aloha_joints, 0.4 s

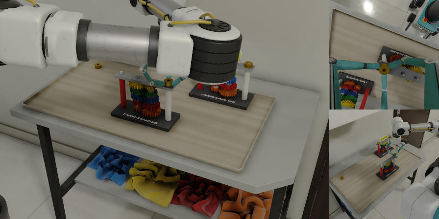R joints 84 66 -84 124 84 -89 -28, 505 -297 124, 0 0 -100, 8 100 0, 22, tips 0 -18 166, 16 8 166, -14 8 166. Torso joints 288. Base. Camera -379 -822 739, 71 43 -55, 52 -85 0
[1.470, 1.153, -1.464, 2.164, 1.466, -1.559, -0.486, 0.12, 0.000, -0.018, 0.166, 0.016, 0.008, 0.166, -0.014, 0.008, 0.166, 0.288, 0.000, 0.000, 0.000]

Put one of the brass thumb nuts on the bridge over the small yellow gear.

[1.454, 1.148, -1.450, 2.158, 1.458, -1.564, 0.518, 0.04, 0.000, -0.011, 0.163, 0.007, 0.004, 0.162, -0.007, 0.002, 0.162, 0.289, 0.000, 0.000, 0.000]
